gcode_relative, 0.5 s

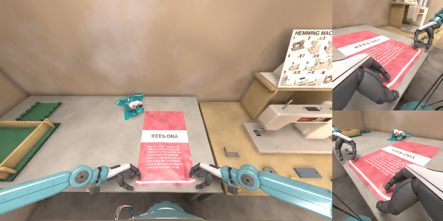R 259 -133 8, -37 56 -74, 88 47 -8, 20, tips 15 23 124, 16 71 126, 6 44 74. L 253 145 9, -40 -55 -73, -85 52 8, 20, tips 15 -22 125, 15 -72 125, 6 -43 75. Base. Head 0 46. Camera 134 0 610, 70 0 -72, 0 -100 0

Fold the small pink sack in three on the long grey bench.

T1 G91 G1 X-9.2 Y-0.4 Z-15.3 A0.6 B0.4 C0.9 S20.1
T2 G91 G1 X-6.7 Y0.4 Z-15.5 A-0.6 B0.3 C-0.2 S19.7
